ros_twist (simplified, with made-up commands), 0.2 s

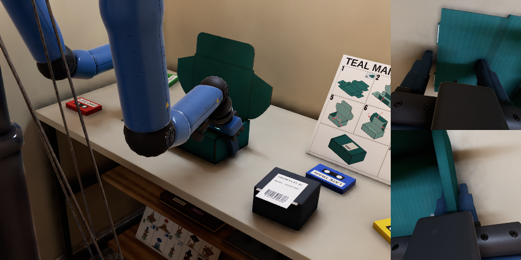R 520 -113 22, 41 0 -91, 0 -100 0, 13. L 520 257 15, 0 -6 -100, 0 -100 6, 70. Base. Camera -430 -801 680, 67 58 -46, 66 -75 2

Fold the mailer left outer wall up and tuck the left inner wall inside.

right_twist: {linear: {x: 0.000, y: 0.000, z: 0.000}, angular: {x: 0.00, y: 0.00, z: 0.00}}
right_gripper: {position: 0.006}
left_twist: {linear: {x: 0.000, y: -0.015, z: 0.001}, angular: {x: 0.00, y: 0.00, z: 0.00}}
left_gripper: {position: 0.070}
cmd_vel: {linear: {x: 0.000, y: 0.000}, angular: {z: 0.00}}
